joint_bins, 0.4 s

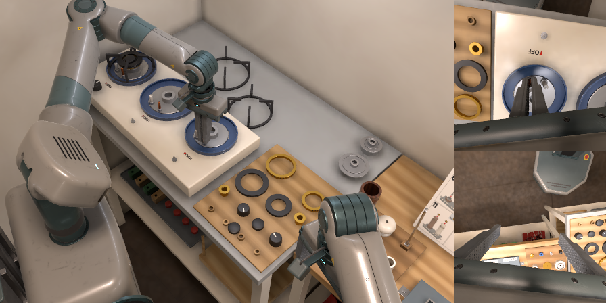R joints 124 54 -91 124 -59 100 -108, 432 -261 274, 0 0 -100, 0 100 0, 128. L joints 118 65 -116 128 -81 83 -88, 460 344 90, 0 0 -100, -53 85 0, 6. Torso joints 646. Base. Camera 108 -522 1135, 28 58 -77, 90 -44 0

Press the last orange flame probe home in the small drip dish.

128 128 128 128 128 128 128 255 128 128 128 128 128 128 128 36 128 128 128 128
